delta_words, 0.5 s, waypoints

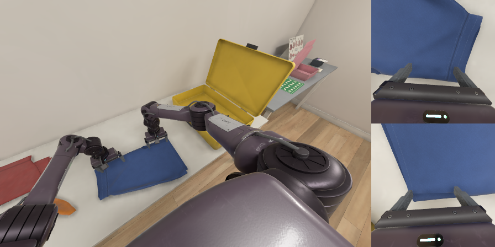R -179 693 445, 0 100 0, -90 0 -43, 107. L -417 692 296, 0 100 1, -84 0 -54, 108. Base. Head -35 48. Camera 751, 0 75 67, 100 0 0

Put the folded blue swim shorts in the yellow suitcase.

R left 19 up 14 near 8 ccw 2 close 9 L right 52 up 18 near 28 tipaway 0 close 13 E501500
